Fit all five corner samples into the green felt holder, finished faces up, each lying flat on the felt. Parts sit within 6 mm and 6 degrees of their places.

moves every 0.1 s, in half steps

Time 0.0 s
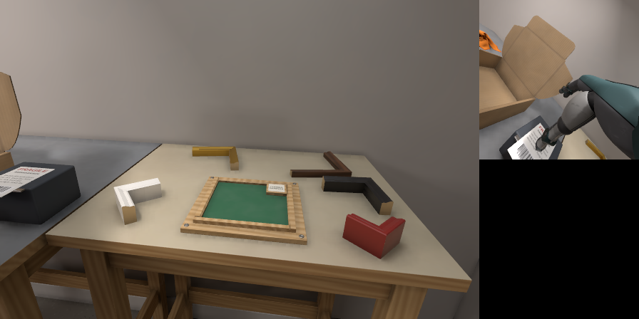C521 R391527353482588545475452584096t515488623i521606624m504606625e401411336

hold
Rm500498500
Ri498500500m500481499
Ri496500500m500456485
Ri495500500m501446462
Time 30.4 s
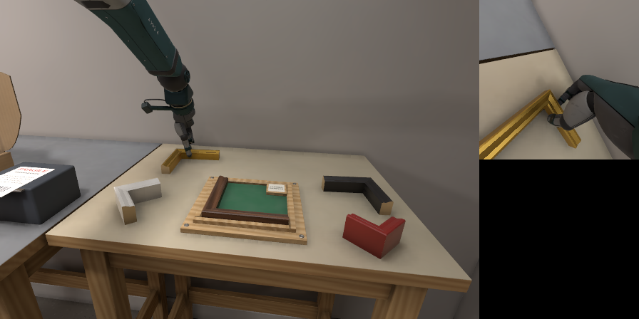C521 R463568438523596484485520597009t515530624i515565625m506544567e443467344

R463500481506446473500
R465502481509448472500
R469502479515450469500
R474502477519452469500
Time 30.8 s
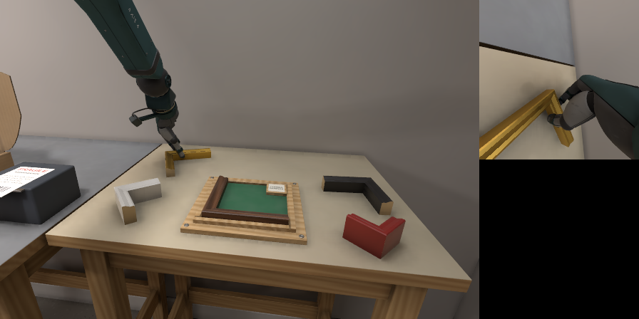C521 R457568435543590500457520588009t515530624i515565625m506544567e439457343

R479504477521456469500
R485504481522462470500
R488504483523468472500
R492504486520476476500
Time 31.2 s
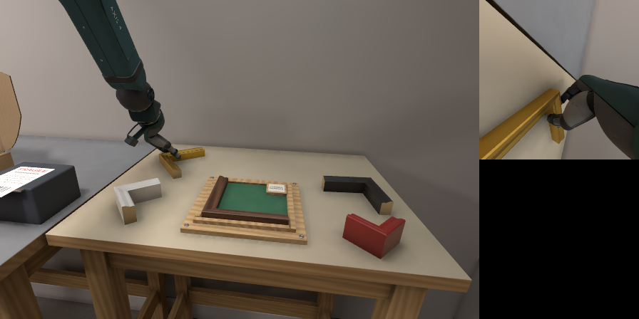C521 R453568432559575531436520574009t516530624i515565625m506544567e436452341

R495504489516482482500t500503499i500497499
R498502496510490489500t500501500i500499500
Rt500499500i500501500
Rt500497500i500503500
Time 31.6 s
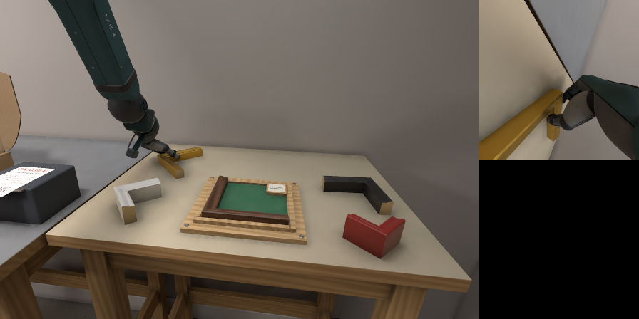C521 R452568431563566542431521570010t516529624i515566625m506544567e435452342

Rt500495500i500505500
Rt500492500i500508500m500500502
Ri500505500m500500505
Rm500500505
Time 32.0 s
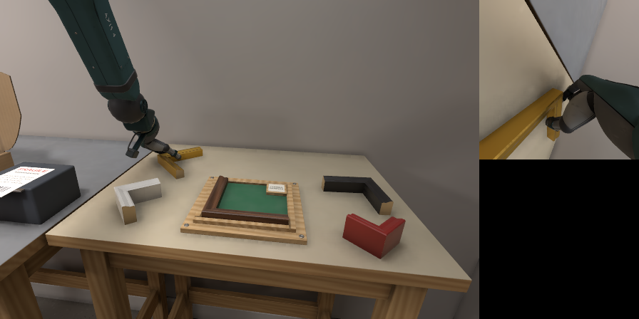C521 R452568431563566542432521570020t515523624i515572625m506544569e435452342

Rm500500504
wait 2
Rm500500501
hold
R499496498t500499500
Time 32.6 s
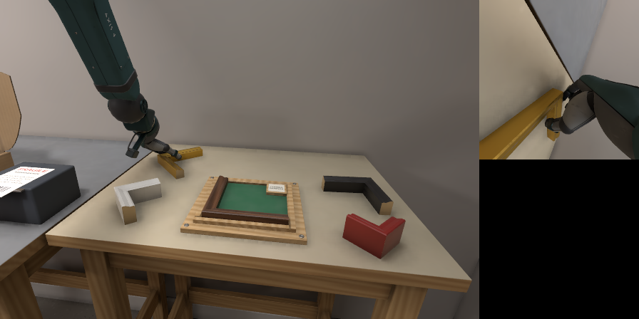C521 R452568431562566542432521570023t515521624i515573625m506543574e435452342

R499482498500504504500
R501466497499510512500
R503462497497522523500
R503464497498532534500
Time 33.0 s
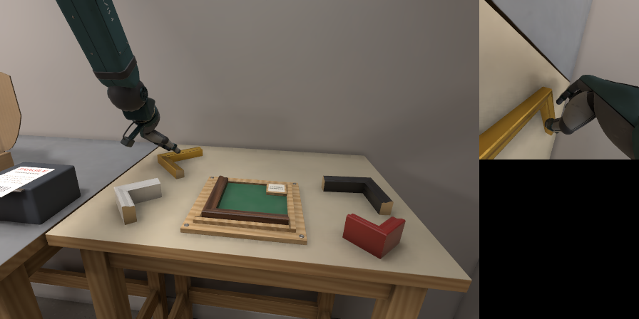C521 R452562430558574534438514577023t515520624i515573625m506543574e435447340

R502474495497540543500
R502480495497548547500
R504484494498550549500
R505488491498552549500
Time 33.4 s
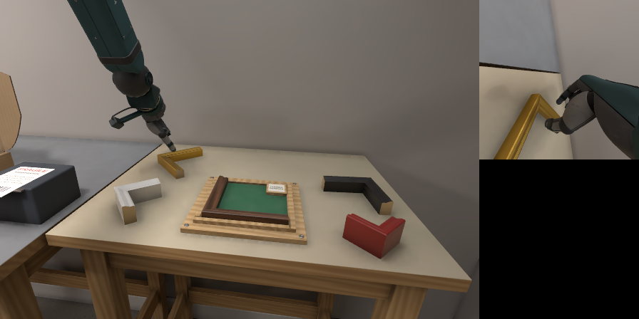C521 R452559428539590517465497594023t515520624i515573625m506543574e437443338

R505492491498554549500
R505494491497554547500
R505496491499554547500
R507498490499554547500
